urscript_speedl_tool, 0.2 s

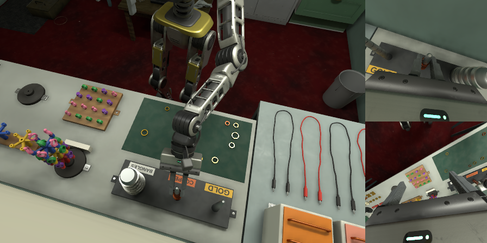R -184 358 570, 0 100 0, 86 0 -51, 110. L -9 642 118, -12 70 -70, -99 0 17, 21. Base. Camera 759, 1 88 48, 100 -1 0

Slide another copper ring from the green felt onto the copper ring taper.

speedl(in_tool([0.000, 0.000, 0.000, 0.00, 0.00, 0.00]), a=5) # right
rq_move(0) # right
speedl(in_tool([-0.016, 0.002, 0.015, 0.00, 0.00, 0.00]), a=5) # left
rq_move(255) # left
set_base([0.000, 0.000, 0.00])
